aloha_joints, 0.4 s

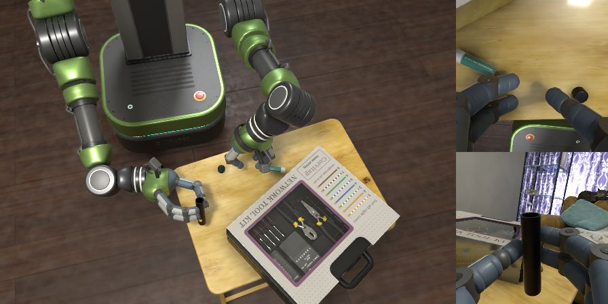R joints -7 38 32 94 -76 -38, 763 55 716, 71 68 19, 63 -73 25, 12, tips 0 -15 145, 12 14 145, -12 13 145. L joints 4 34 76 42 -106 102, 659 194 678, 0 -1 -100, 4 -100 1, 25, tips 0 22 145, 12 -20 147, -12 -20 147. Torso joints 371. Camera 1073 53 1573, -45 10 -89, 19 98 1
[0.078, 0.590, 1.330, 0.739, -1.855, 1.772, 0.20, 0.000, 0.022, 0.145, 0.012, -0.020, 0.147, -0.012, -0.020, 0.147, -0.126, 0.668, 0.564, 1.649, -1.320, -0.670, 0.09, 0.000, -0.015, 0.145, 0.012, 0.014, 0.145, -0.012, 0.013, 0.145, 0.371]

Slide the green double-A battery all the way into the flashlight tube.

[0.094, 0.559, 1.382, 0.712, -1.765, 1.912, 0.20, 0.000, 0.022, 0.146, 0.012, -0.021, 0.147, -0.012, -0.021, 0.147, -0.126, 0.668, 0.565, 1.649, -1.320, -0.670, 0.00, 0.000, 0.013, 0.131, 0.012, -0.008, 0.135, -0.012, -0.010, 0.134, 0.371]
